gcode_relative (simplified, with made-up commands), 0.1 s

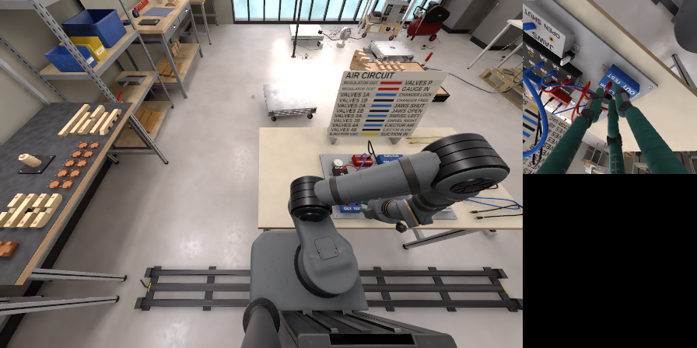R 318 -294 99, 44 -9 -89, -87 18 -45, 24. Base. Head 0 57. Camera 10 169 841, 54 0 -84, 0 -100 0

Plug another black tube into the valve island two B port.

G91 G1 X-1.8 Y0.9 Z17.5
